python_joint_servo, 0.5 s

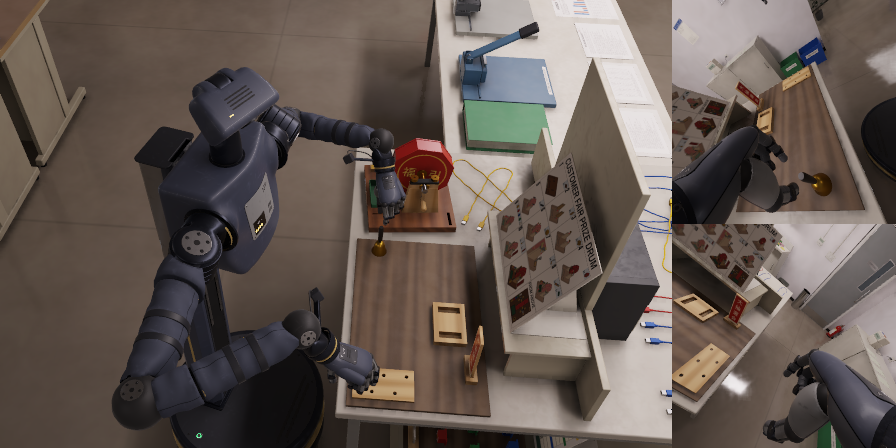R joints 73 82 -67 131 71 -66 37, 449 -293 324, 0 0 -100, 97 25 0, 46, tips 15 5 125, 15 88 125, 6 44 74, -10 40 66, -21 39 59. L joints -27 52 24 124 82 -74 -43, 343 341 166, 0 0 -100, -57 82 0, 19, tips 15 -23 125, 15 -70 125, 6 -43 74, -10 -40 66, -21 -39 59. Torso joints 755. Base. Camera 620 -974 1535, -21 66 -73, 95 32 2
right.servo_j([1.275, 1.437, -1.167, 2.281, 1.246, -1.149, 0.643])
right.gripper.move(0.046)
right.move_thumb(0.015, 0.005, 0.125)
right.move_index(0.015, 0.088, 0.125)
right.move_middle(0.006, 0.044, 0.074)
right.move_ring(-0.010, 0.040, 0.066)
right.move_little(-0.021, 0.039, 0.059)
left.servo_j([-0.478, 0.901, 0.425, 2.162, 1.429, -1.289, -0.757])
left.gripper.move(0.019)
left.move_thumb(0.015, -0.023, 0.125)
left.move_index(0.015, -0.070, 0.125)
left.move_middle(0.006, -0.043, 0.074)
left.move_ring(-0.010, -0.040, 0.066)
left.move_little(-0.021, -0.039, 0.059)
torso.move(0.755)
base.move(0.000, 0.000, 0.000)

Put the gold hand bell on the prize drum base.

left.servo_j([-0.478, 0.869, 0.369, 2.113, 1.400, -1.244, -0.814])
left.move_index(0.015, -0.071, 0.125)
left.move_middle(0.006, -0.043, 0.075)
left.move_little(-0.021, -0.040, 0.060)
